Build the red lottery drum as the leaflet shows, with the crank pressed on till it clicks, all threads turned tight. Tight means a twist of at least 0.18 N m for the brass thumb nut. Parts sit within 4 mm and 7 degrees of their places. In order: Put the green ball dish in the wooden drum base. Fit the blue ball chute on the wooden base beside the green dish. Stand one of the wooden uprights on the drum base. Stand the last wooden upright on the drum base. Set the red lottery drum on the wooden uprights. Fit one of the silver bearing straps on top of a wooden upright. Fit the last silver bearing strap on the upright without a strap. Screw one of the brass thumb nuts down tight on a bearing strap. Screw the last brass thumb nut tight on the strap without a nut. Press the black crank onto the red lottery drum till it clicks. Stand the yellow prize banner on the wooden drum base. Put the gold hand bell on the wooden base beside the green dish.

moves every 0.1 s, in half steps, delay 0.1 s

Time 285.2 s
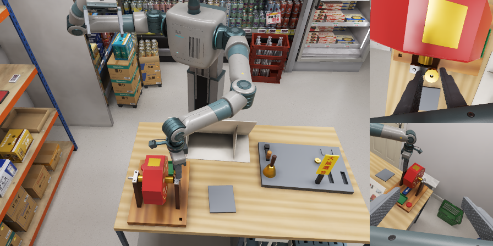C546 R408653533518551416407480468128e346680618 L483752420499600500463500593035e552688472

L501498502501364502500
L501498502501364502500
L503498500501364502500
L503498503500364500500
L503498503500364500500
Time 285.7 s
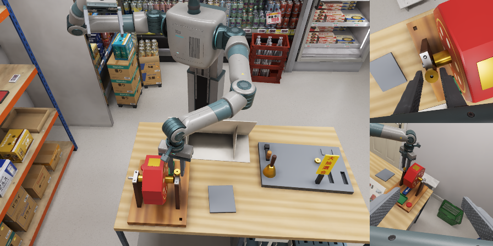C546 R408653533518551416407480468128e346680618 L483752420499600500401499517035e552688472

L503498503500364500500
L501498502501364502500
Re500504497 L501498502501364502500e490496500
L501498502501364502500
L504496502502364499500
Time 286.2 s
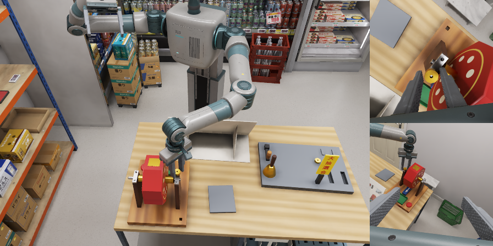C546 R409653533518551416407480468128e346680618 L483752420499600500433499425035e552688472

L503498503503364500500
L503498503503370500500
L501498502500408500500
L503498503500452500500
hold
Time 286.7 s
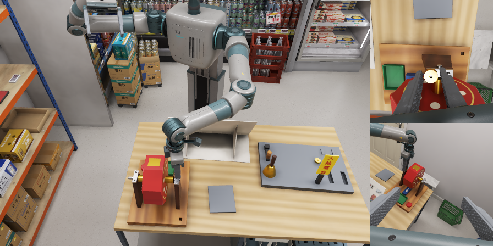C546 R408653533518551416407480468128e346680618 L483752420499600500516500401035e552688472

L503498503500498500484
L501498502500500500500
hold
hold
hold
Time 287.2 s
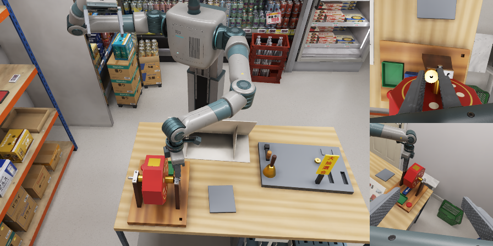C546 R409653533518551416407480468128e346680618 L483752420499600500519500402025e552688472

L503498500500500500490
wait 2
L503500503498546501500
L503500503498590501500
L503498500498624501500
L501498502499634498500
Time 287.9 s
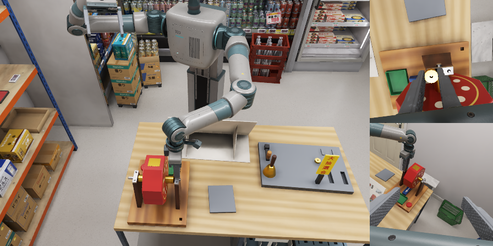C546 R409653533518551416407480468128e346680618 L484752420499600500478500402025e552688472

L501498502497636500500
L501498502497636500500
L503498503498636501500
L503498503497636500500
L503498503497636500500
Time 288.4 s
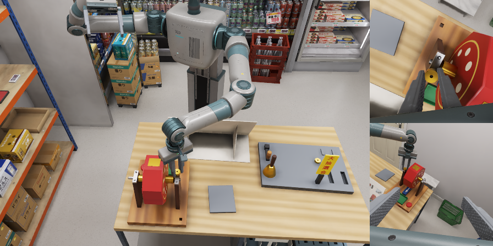C546 R408653533518551416407480468128e346680618 L483752420499600500409500458025e552688472

L501498502497636500500
L503498500498636501500
L503498500498636501500
L503498503498636501500
L503498503497636500500
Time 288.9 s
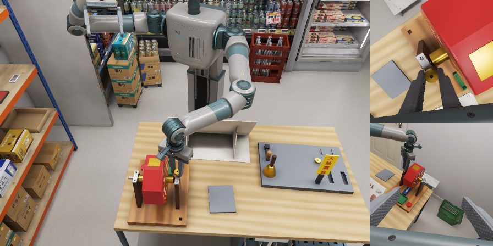C546 R408653533518551416407480468128e346680618 L483752420499600500422499563025e552688472

L501498502497636500500
L501498502498636501500
L501498502498636501500
L503498500498636501500
L503498500498638501500
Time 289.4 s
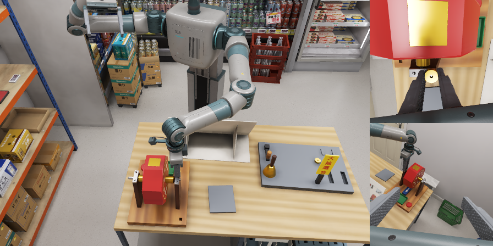C546 R408653533518551416407480468128e346680618 L483752420500600500502500600025e552688472

L503498500498636501500
L501498502498636501500
L501498502498636501500
L501498502498636501500
L501498502498636501500
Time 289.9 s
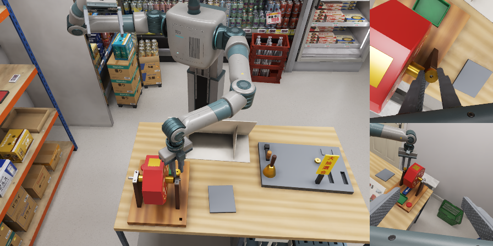C546 R408653533518551416407480468128e346680618 L483752420499600500586500550025e552688472

L503498500498636501500
L503498500498636501500
L501498502498636501500
L501498502497630500510
L501498502497592500500
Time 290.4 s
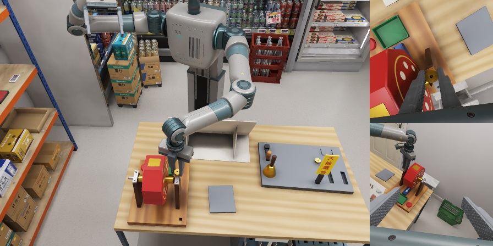C546 R408653533518551416407480468128e346680618 L483752420499600500584501445035e552688472

L503498503500548500500
L503498503
L503498503500496500500
L501498502500456500500
L501498502500412500500
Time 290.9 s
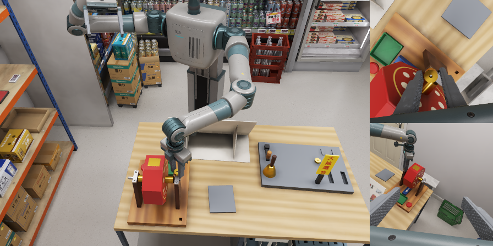C546 R409653533518551416407480468128e346680618 L483752420499600500575500434035e552688472

L503498503501378502500
L503498503501366502500e492498499
L503498503501364502500
L501498502500364500500
L503498503500364500500
